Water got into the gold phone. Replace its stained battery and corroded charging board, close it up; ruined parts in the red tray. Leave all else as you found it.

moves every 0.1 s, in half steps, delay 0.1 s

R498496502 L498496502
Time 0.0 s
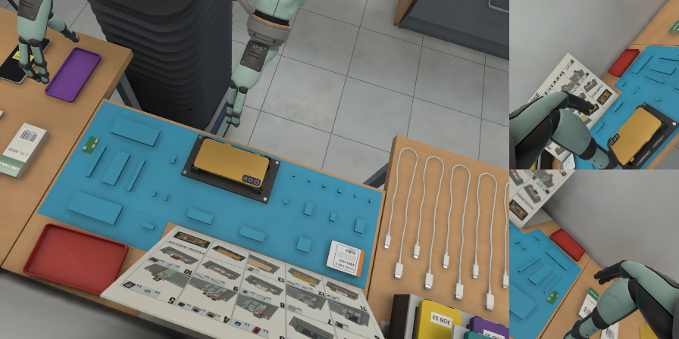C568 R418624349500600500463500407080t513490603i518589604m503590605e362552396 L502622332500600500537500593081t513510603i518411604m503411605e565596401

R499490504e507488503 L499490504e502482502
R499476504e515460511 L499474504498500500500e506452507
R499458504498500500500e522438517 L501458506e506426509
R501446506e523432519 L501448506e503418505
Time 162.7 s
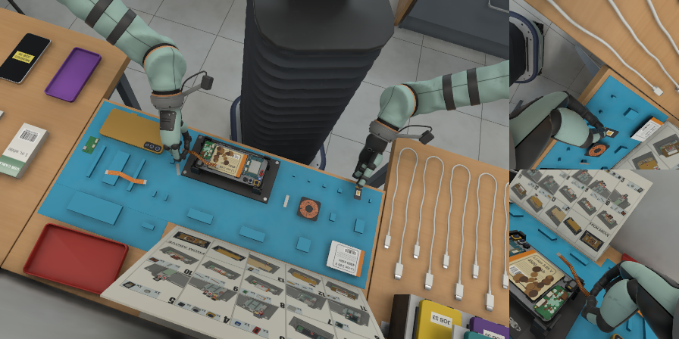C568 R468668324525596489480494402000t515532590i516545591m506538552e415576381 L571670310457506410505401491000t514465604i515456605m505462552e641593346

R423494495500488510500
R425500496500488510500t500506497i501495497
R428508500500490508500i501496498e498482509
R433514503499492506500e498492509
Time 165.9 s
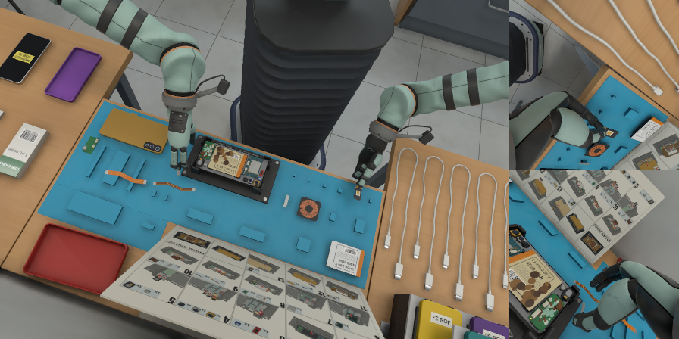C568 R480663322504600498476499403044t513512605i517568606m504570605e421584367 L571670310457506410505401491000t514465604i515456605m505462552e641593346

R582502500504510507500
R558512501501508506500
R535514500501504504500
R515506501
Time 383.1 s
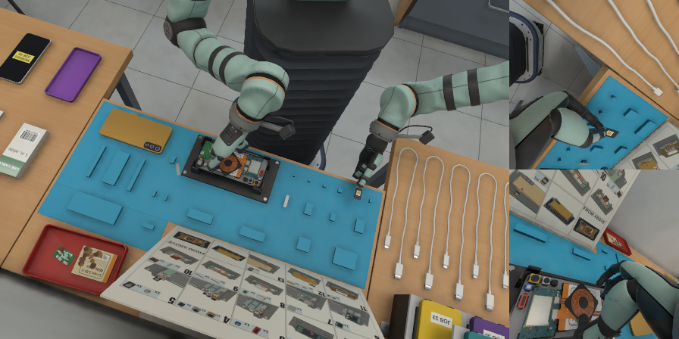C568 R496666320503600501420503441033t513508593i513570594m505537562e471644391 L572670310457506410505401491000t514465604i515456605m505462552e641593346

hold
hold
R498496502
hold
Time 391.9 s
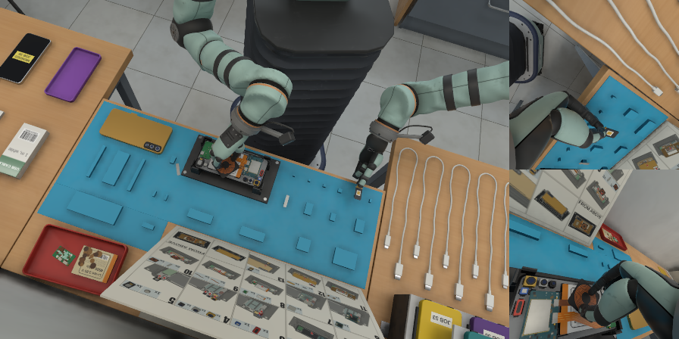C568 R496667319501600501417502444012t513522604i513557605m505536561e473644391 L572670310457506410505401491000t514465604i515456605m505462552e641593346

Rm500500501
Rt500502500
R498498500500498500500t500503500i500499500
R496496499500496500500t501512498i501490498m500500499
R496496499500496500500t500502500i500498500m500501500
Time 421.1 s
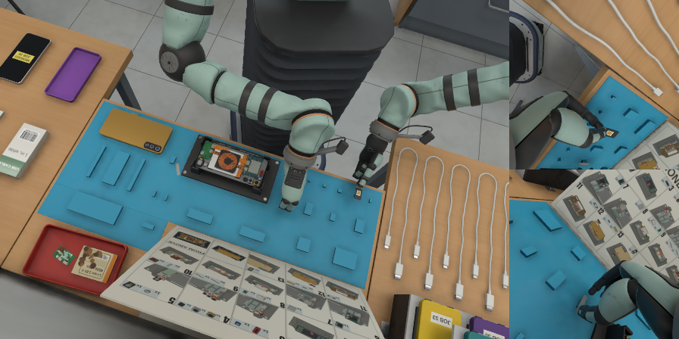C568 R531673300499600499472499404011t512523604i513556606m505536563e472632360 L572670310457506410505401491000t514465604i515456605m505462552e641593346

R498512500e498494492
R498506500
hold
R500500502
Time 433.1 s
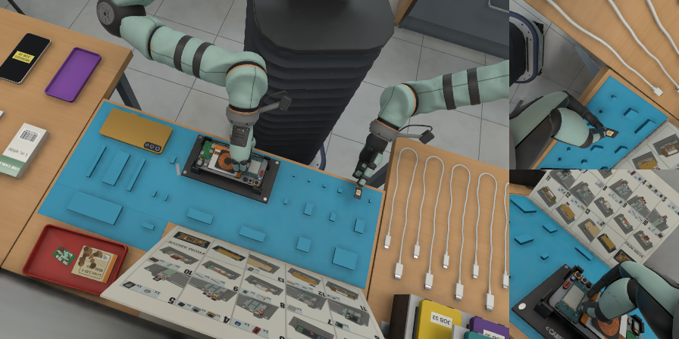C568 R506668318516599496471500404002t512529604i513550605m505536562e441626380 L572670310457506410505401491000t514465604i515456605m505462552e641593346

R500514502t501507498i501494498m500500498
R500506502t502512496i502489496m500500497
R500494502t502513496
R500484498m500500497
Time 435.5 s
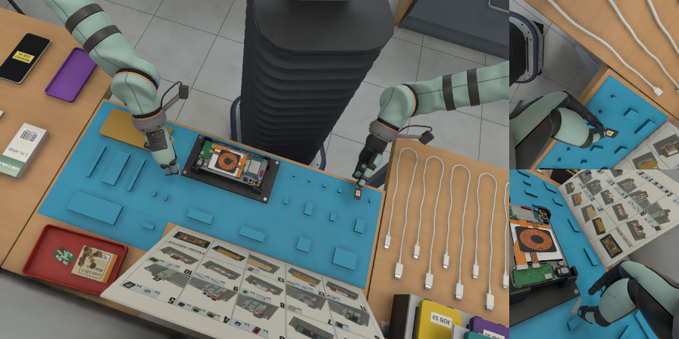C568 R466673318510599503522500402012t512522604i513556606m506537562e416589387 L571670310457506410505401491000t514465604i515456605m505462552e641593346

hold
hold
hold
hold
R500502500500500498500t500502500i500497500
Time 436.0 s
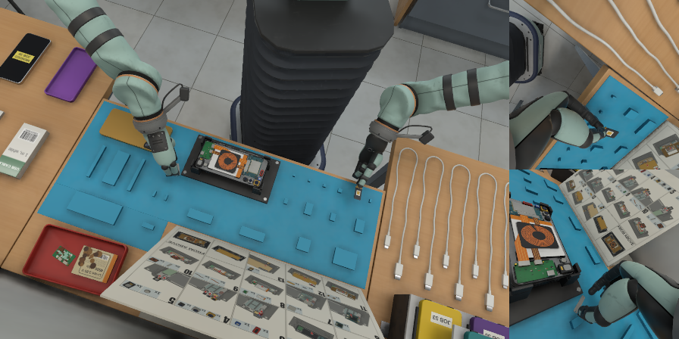C568 R466673318510599503522500402012t512522604i513556606m506537562e416590387 L572670310457506410505401491000t514465604i515456605m505462552e641593346

R500506500501500496500t501507499i501492498m500500499
R502506502501500496500t500503500i500497499m499500500
R502504502501500496500t500501500i499501500
R500506502t500498501m500500501
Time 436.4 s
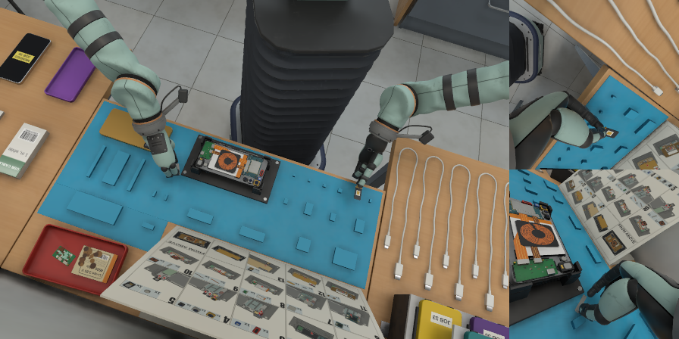C568 R466675318513599503522500402005t513526604i513551604m505537562e416590386 L571670310457506410505401491000t514465604i515456605m505462552e641593346

R500506500502500498500i500502501
R500502502t500499500
hold
hold
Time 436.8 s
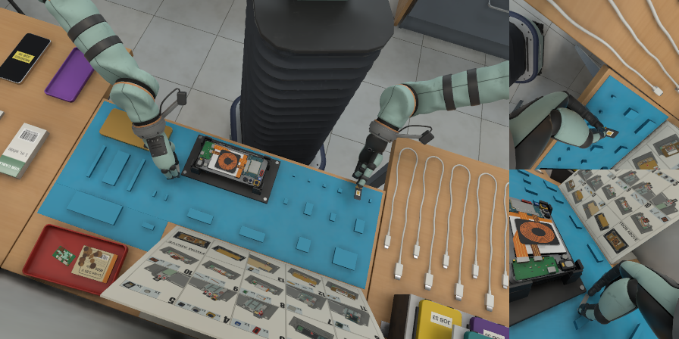C568 R466676318515599504522501402008t513525604i513554606m505537563e416591386 L572670310457506410505401491000t514465604i515456605m505462552e641593346

hold
R502498502500506500500
R502498502500510500500
R502500502
R502500502
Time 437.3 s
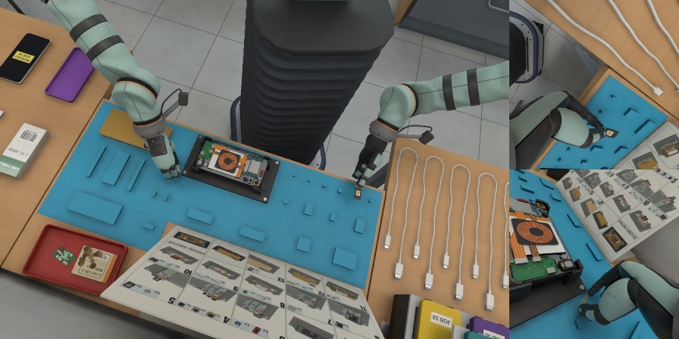C568 R466677318515599504517501402008t513525604i513554606m505537563e416593387 L571670310457506410505401491000t514465604i515456605m505462552e641593346

R502500502
R502500502
hold
hold
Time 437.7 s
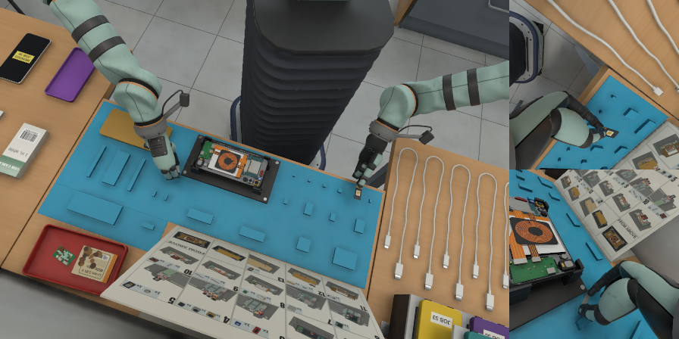C568 R466677318515599504517501402008t513524604i513554605m505537563e417593387 L571670310457506410505401491000t514465604i515456605m505462552e641593346

R501500504496500499500
R501500504494502499500i499501500
hold
hold
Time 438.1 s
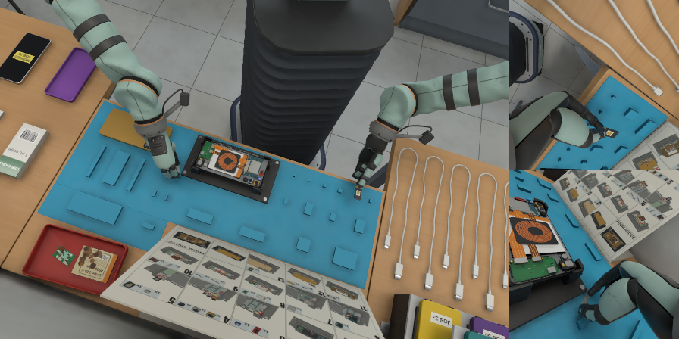C568 R466677318515599501517498401008t513525604i513554606m505537563e417594389 L572670310457506410505401491000t514465604i515456605m505462552e641593346

hold
R502500502499500506500t500501501i501497500
R504500501499500513500t500501500i501497499m500500499
R504500501498500511500
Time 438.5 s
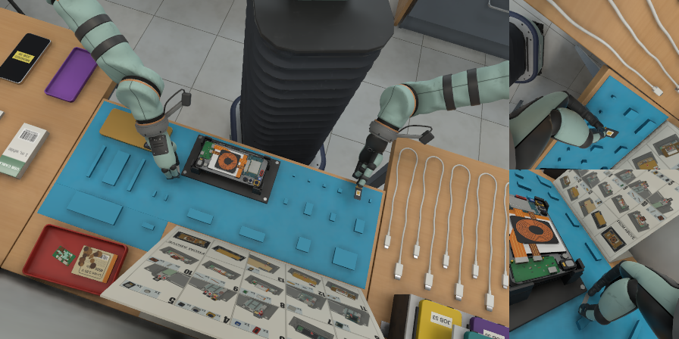C568 R467677318511599501516499401007t513525605i513553605m505537562e417595389 L572670310457506410505401491000t514465604i515456605m505462552e641593346

R502500502t500502499i500497499m500500498
hold
Rm500500498
hold
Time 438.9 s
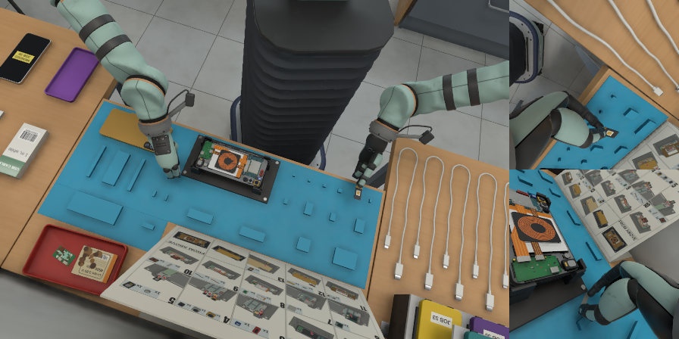C568 R467677318509600500517499401007t513525604i513552605m505537560e417596389 L571670310457506410505401491000t514465604i515456605m505462552e641593346

hold
R500500500500506500500
R502500500500512500500
R502500498500516500500
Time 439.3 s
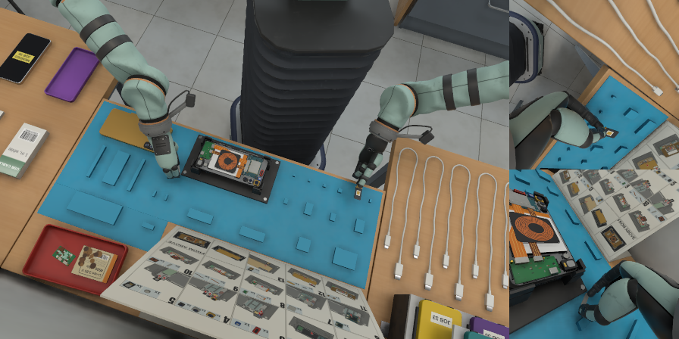C568 R467677318509600500512499401007t512524604i513552605m506537560e417597390 L572670310457506410505401491000t514465604i515456605m505462552e641593346

R501500496500520500500e507520503
R503500495500522500500
R503498493498522500500
R501498496498522500500
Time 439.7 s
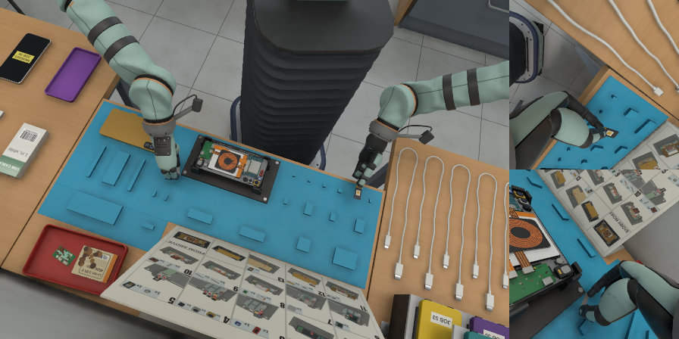C568 R467677316509600499496499400007t512524604i513552605m506537560e419602391 L572670310457506410505401491000t514465604i515456605m505462552e641593346

R502498498500520500500
hold
hold
hold
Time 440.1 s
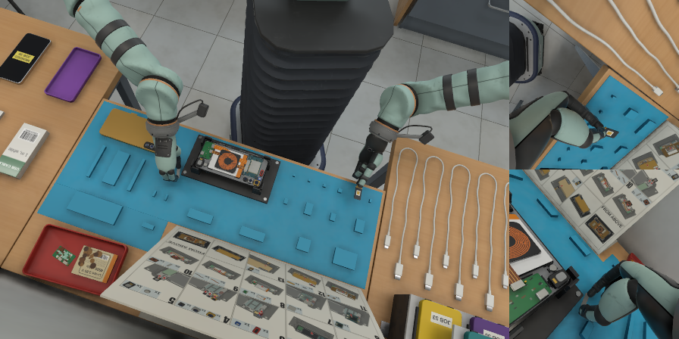C568 R467677316509600498488499401007t512524604i513552605m506537560e420604391 L572670310457506410505401491000t514465604i515456605m505462552e641593346

hold
R502498498500506500500
R501498494500510500500
R500498492498514500500
R498498490498518502500
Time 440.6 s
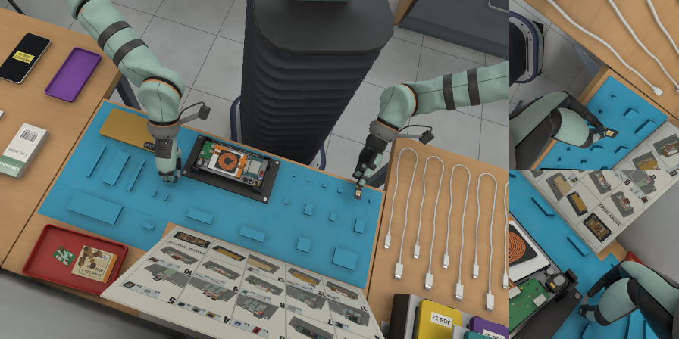C568 R467677314509600497481499402007t512524604i513552605m506537560e422607391 L572670310457506410505401491000t514465604i515456605m505462552e641593346

R498498490500520502500
R497500488500518500500
R499498488498510500500
R498498490498504500500
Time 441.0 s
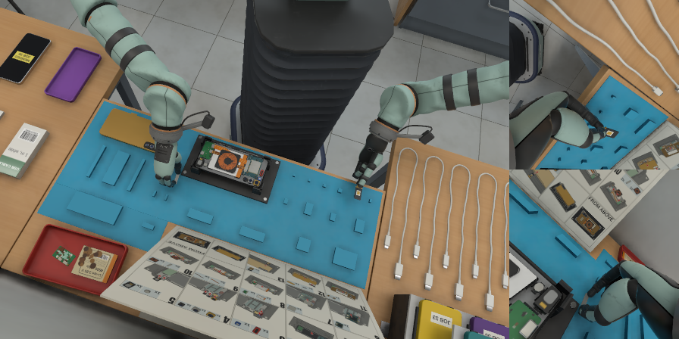C568 R466677312508600497470499405008t512524604i513552605m506537560e424610391 L572670310457506410505401491000t514465604i515456605m505462552e641593346

R499498494
R499498496
hold
hold
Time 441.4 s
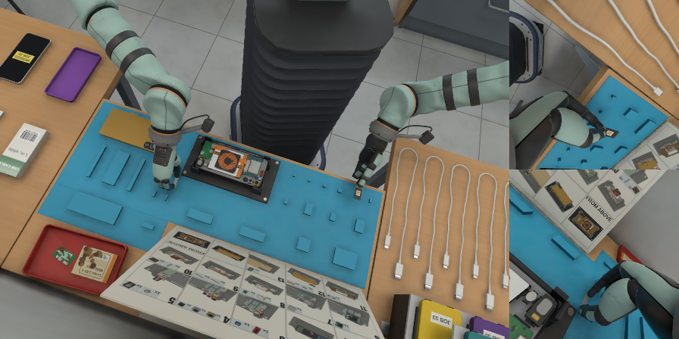C568 R466677310508600496469499405008t512524604i513552605m506537560e424611390 L572670310457506410505401491000t514465604i515456605m505462552e641593346

hold
Ri500499500
Rt501501500i500501500m500500501
Rt501499500i500504500m500500502
Rt501498500i500505500
Rt500498500m500500502
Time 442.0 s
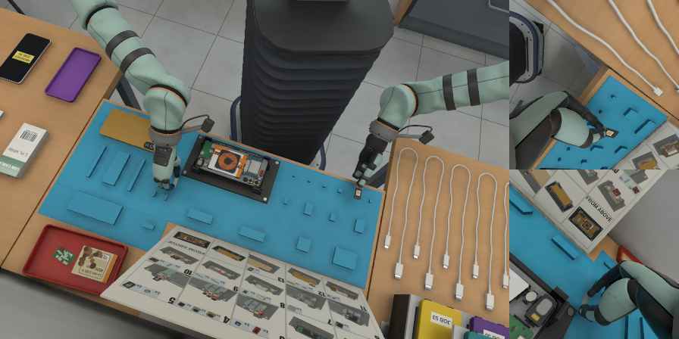C568 R466677310508600496469499405008t513524604i513554605m506537561e424611390 L572670310457506410505401491000t514465604i515456605m505462552e641593346

Rt500497500
R502496502t500497501
R502492502500498500500
R500490502500494500500
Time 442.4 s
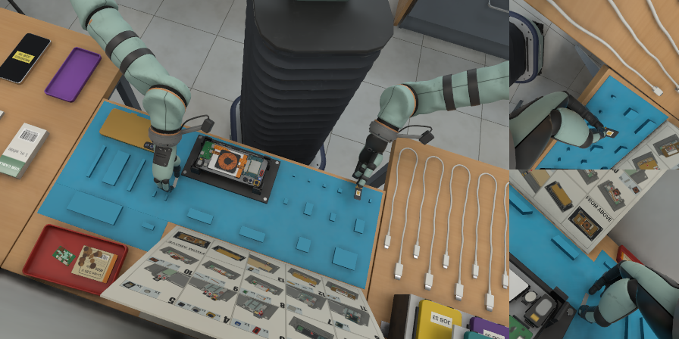C568 R466677310508600496469499405012t512521604i513557605m506537562e424611390 L572670310457506410505401491000t514465604i515456605m505462552e641593346

R500490502502488498500t500501500
R500490502502482498500
R500488502502478498500
R500488502501474496500
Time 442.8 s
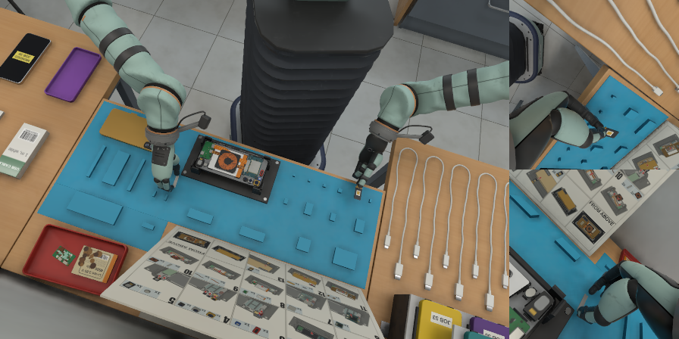C568 R466676310510600498479500402013t512521605i513557605m506537562e421606389 L571670310457506410505401491000t514465604i515456605m505462552e641593346

R500488502501474496500
R500488502503474495500
R501490504503474495500
R500490502502478498500
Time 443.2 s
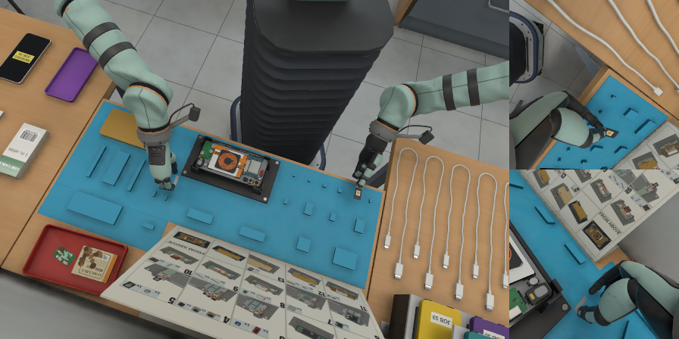C568 R466674310513599502499502400012t512522605i513557605m506537563e418598386 L571670310457506410505401491000t514465604i515456605m505462552e641593346

R500492502502482498500
R500494502502488498500
R502494502
hold
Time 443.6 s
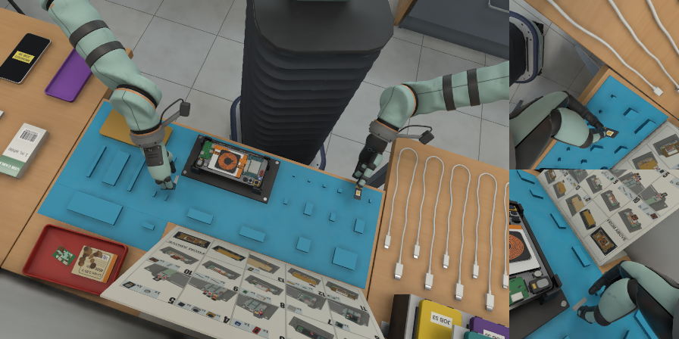C568 R465673311514599504511503401012t512522605i513557605m506537563e417594384 L571670310457506410505401491000t514465604i515456605m505462552e641593346

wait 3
Rt500499500i499502501
Rt500493501i499509502
Rt500481501i499521501
Rt500473500i500526499
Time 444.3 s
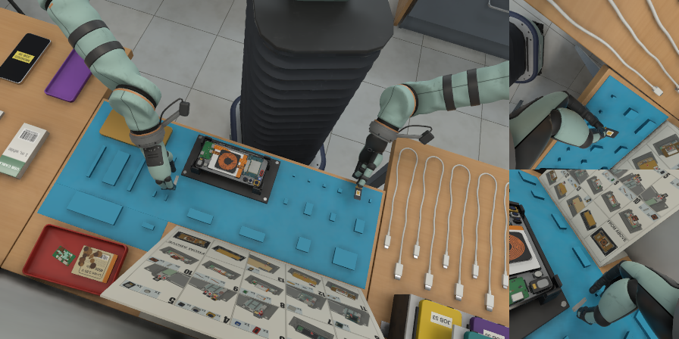C568 R466673311514599505511503401024t512515606i512566607m506537562e417594384 L571670310457506410505401491000t514465604i515456605m505462552e641593346

Rt501475498i501523497
Rt500484497
Rt500493498
hold
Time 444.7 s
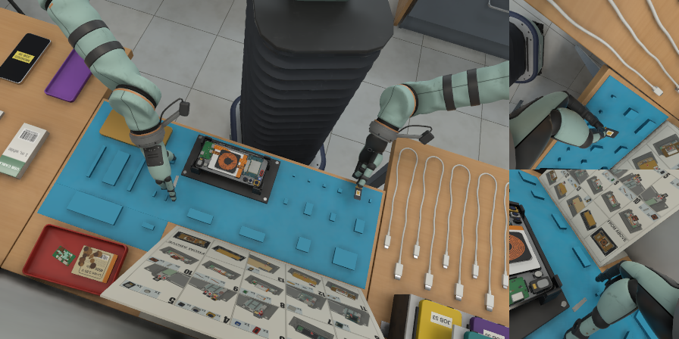C568 R466673311514599505511503401059t513491604i513588604m506537562e417594384 L571670310457506410505401491000t514465604i515456605m505462552e641593346

hold
R500496502500494500500t500505501i500494501
R502498502500488498500t500509499i500489495
R502498502502484498500t500512495i500488491
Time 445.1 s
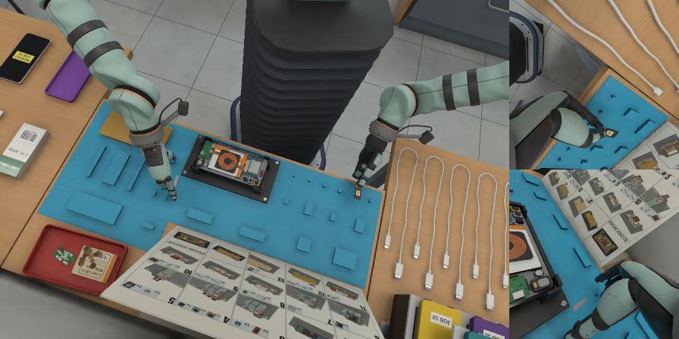C568 R466673311514599505516503401051t513495604i513581606m506537562e417593383 L571670310457506410505401491000t514465604i515456605m505462552e641593346

R500498502502480498500t500513488i500491488
R500500502501474496500t500511487i500492489
R502500502503470495500t500511491i500490494
R502498502503470495500t501511496i501490497e507456451
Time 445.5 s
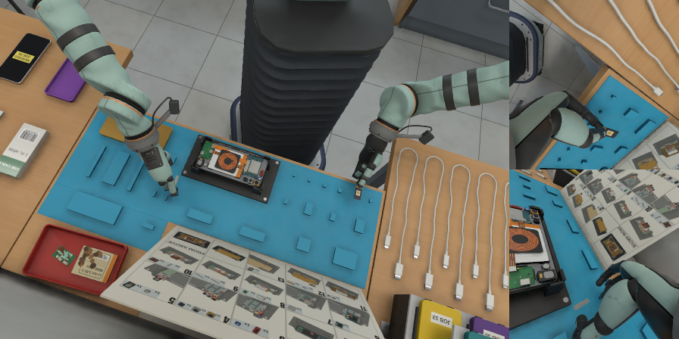C568 R466674311516598510534504406029t513510592i513567592m506537563e417586377 L571670310457506410505401491000t514465604i515456605m505462552e641593346

R500498500503472495500t501510499i501490500
R498498498502472498500t501511500i501488500
R500498500502470498500i502489500
R503498503503470495500i501495500
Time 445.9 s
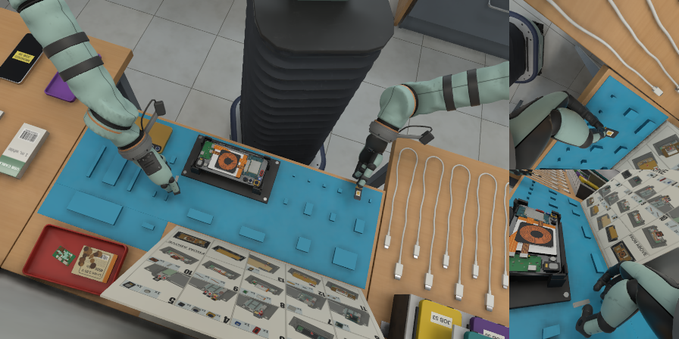C568 R465674310515598515554504416010t514522591i515554592m506537562e419583372 L572670310457506410505401491000t514465604i515456605m505462552e641593346

R503498503503470495500t501504500i501496500
R502500502501470496500t501504500i500499500
R502500502501470494500t500500498i501493497m500500499
R504498501503470495500t500498499i500499500m499500500
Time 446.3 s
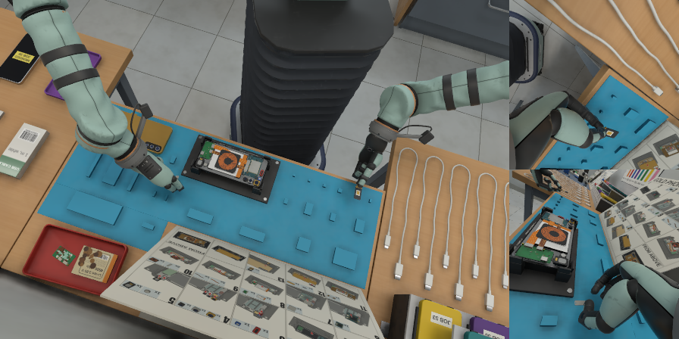C568 R466675311516597520572503431004t515527591i516549591m506537562e420590372 L571670310457506410505401491000t514465604i515456605m505462552e641593346

R502500502503472497500t500502500
R502500500501472496500e514516480
R502500502501470496500
R500500502502470498500t501506497i501494497m501500499
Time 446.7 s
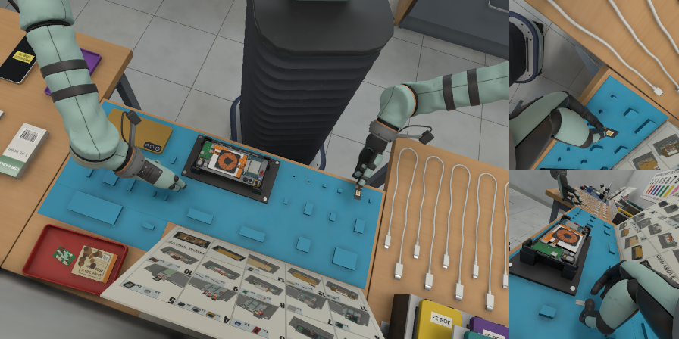C568 R466675311514596525586501449002t515528591i516549592m505537562e423594369 L571670310457506410505401491000t514465604i515456605m505462552e641593346

R502498500503472497500t500501500i499500500m501500500
R502498502503472497500
R502500502502472498500i499503501
R502500502501474496500
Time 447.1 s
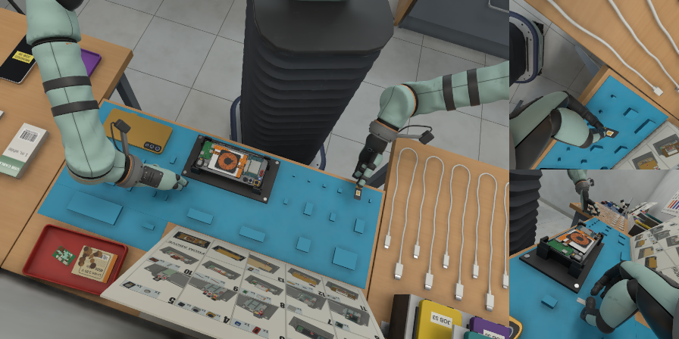C568 R466676311510595529595499469001t515530591i515549591m506537562e427598364 L571670310457506410505401491000t514465604i515456605m505462552e641593346

R502500502502476498500
R502500502502482500500
R502502502502488500500
R502506502
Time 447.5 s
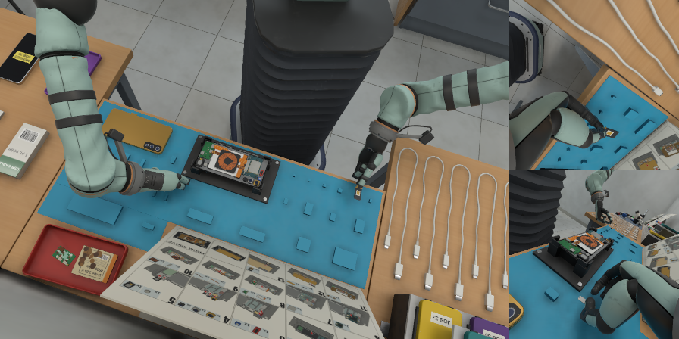C568 R466677311508595532598498483001t515529591i515549591m506537562e431600360 L571670310457506410505401491000t514465604i515456605m505462552e641593346

R500510502500498500500
R500506502
hold
hold
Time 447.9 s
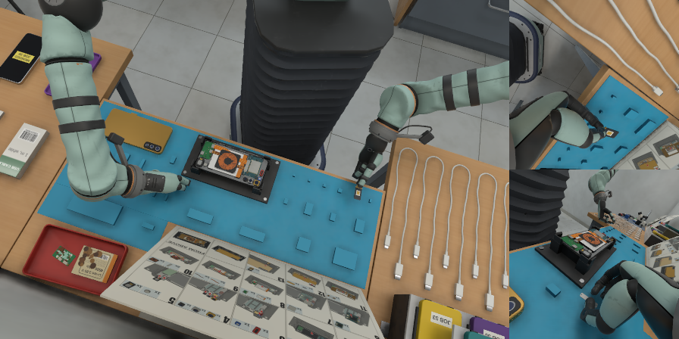C568 R466679311508594532599497484001t515529591i515549591m506537562e432601360 L571670310457506410505401491000t514465604i515456605m505462552e641593346

hold
R502502502500502500500
R504508501
R504508501
R502504502
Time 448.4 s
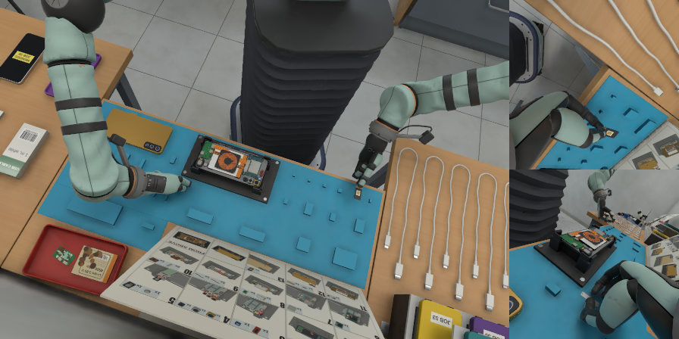C568 R466681310508594532598497483001t515529591i515549591m506537562e433603359 L571670310457506410505401491000t514465604i515456605m505462552e641593346

R503502503
R503502503
Rt499500500
R502502502
hold
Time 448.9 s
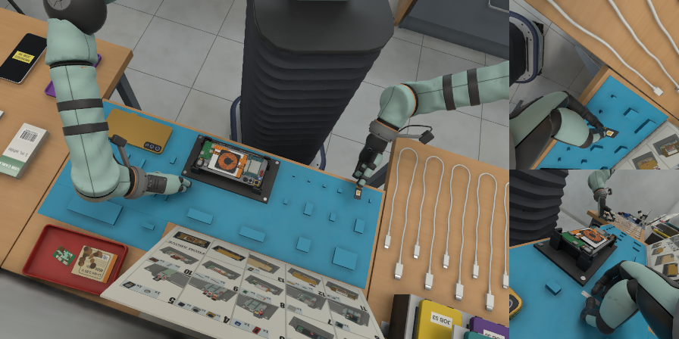C568 R466681310508594532598498483001t515530590i515549591m506537562e433603359 L572670310457506410505401491000t514465604i515456605m505462552e641593346

Rt499500501
Rt499502501i500498500
R503502503500500502500t499504501i500496501
hold
Ri500496500
R501504504t499500499i500499499
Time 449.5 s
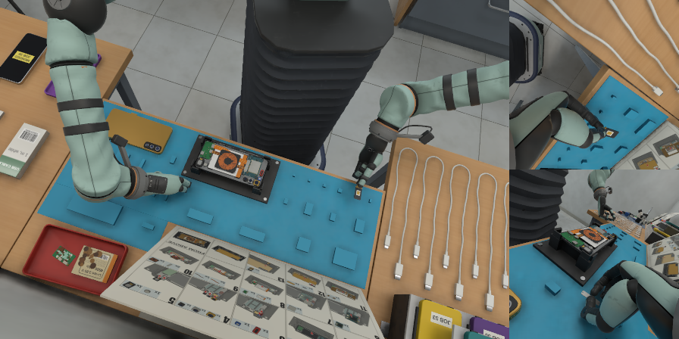C568 R466681310507595532598498482000t515531591i515547592m506537562e433603359 L572670310457506410505401491000t514465604i515456605m505462552e641593346

Rt500503498i501497498m500500498
R501506504t500505497i501495497m500500497
hold
Rm500500497
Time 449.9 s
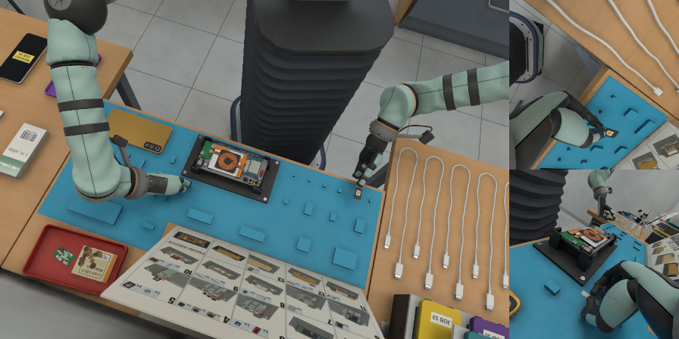C568 R466681310507595532598498482000t516531590i516547591m506537559e433603359 L572670310457506410505401491000t514465604i515456605m505462552e641593346

hold
hold
Rm500500497
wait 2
R501502504t500504498i501496498m500500498
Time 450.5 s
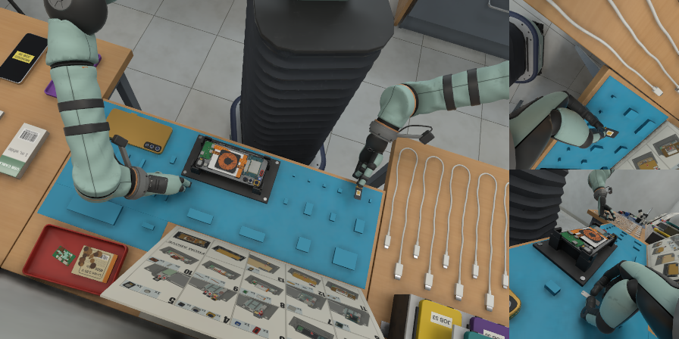C568 R466681310507595532598498483000t516531590i516547591m506537556e433603359 L572670310457506410505401491000t514465604i515456605m505462552e641593346

Rt500504499m500500498
R501500504
Ri500497499m500501499
R501498504
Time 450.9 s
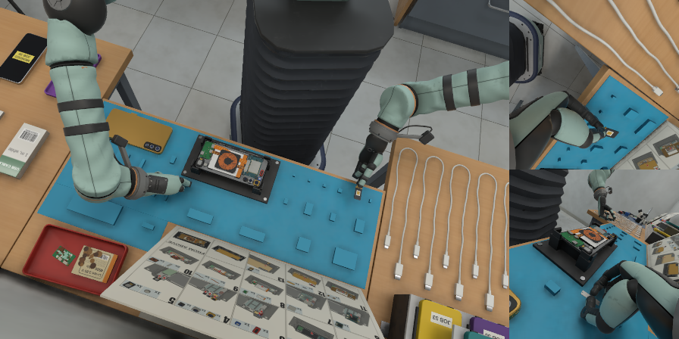C568 R466681310507594532598498483000t516531590i516547591m506537554e433603359 L572670310457506410505401491000t514465604i515456605m505462552e641593346

R501496504
R500496502t500503499
R500494502t500502499i501498499m500500501
Rt499501499i500498499m500499502
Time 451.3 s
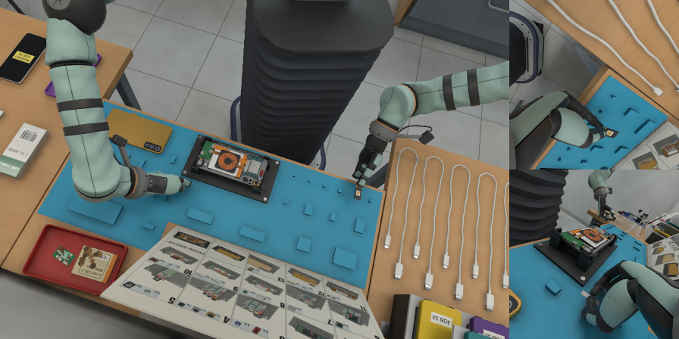C568 R466681310507594532598498483000t515531590i515547592m506538553e433603359 L571670310457506410505401491000t514465604i515456605m505462552e641593346

R500494502m500499503
Rt500502499
hold
R502496502
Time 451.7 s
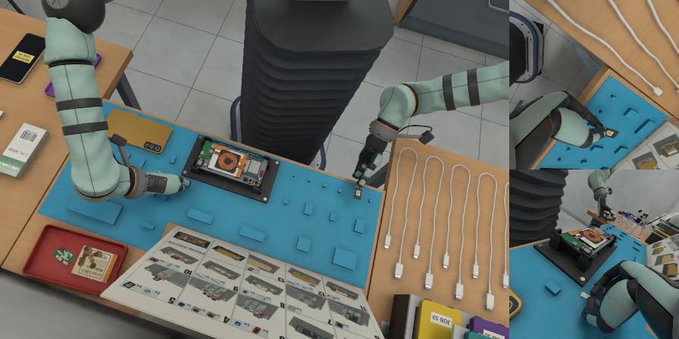C568 R466680310507594532598498483000t515531590i515547592m506537556e433602359 L571670310457506410505401491000t514465604i515456605m505462552e641593346

hold
hold
hold
R501492504
R499486506
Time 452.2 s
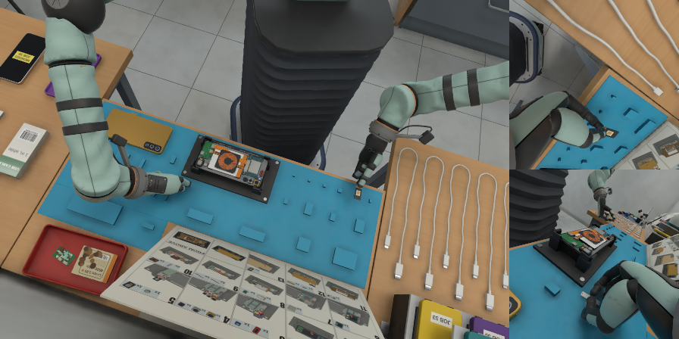C568 R466680310507594532598498483000t515531590i515547592m506537556e433602359 L571670310457506410505401491000t514465604i515456605m505462552e641593346

R496486511500502500500
R496488519500504500500
R496492528502508500500
R496496536503512497500m500500501e479486525
